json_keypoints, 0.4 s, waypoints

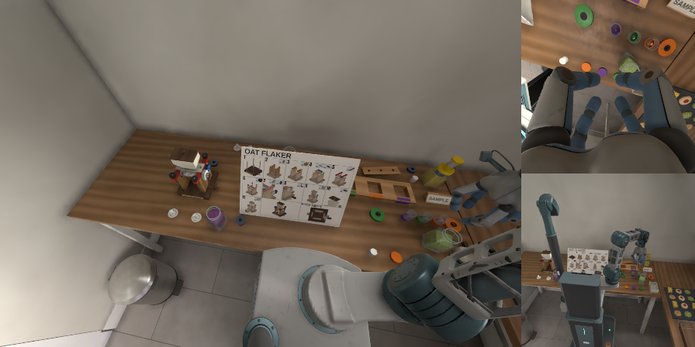R 331 -379 260, -6 3 -100, -44 -90 0, 40, tips 0 -30 158, 29 0 157, 0 29 157, -30 0 158. Base. Head 10 55. Camera 11 176 767, 56 10 -82, 17 -98 0
{"arm": {"points": [338.1, -382.5, 379.9, 343.9, -352.5, 260.1, 317.7, -406.3, 260.3], "thumb": [0.0, -29.5, 157.6], "index": [29.1, 0.0, 157.2], "middle": [0.0, 29.3, 157.2], "ring": [-30.1, 0.0, 157.7]}, "base": [0.0, 0.0, 0.000], "head": [0.175, 0.961]}

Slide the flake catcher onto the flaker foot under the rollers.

{"arm": {"points": [347.6, -454.9, 307.7, 342.7, -431.3, 186.5, 309.9, -480.7, 192.8], "thumb": [0.0, -29.9, 157.5], "index": [29.2, 0.0, 157.2], "middle": [0.0, 29.4, 157.1], "ring": [-30.0, 0.0, 157.6]}}
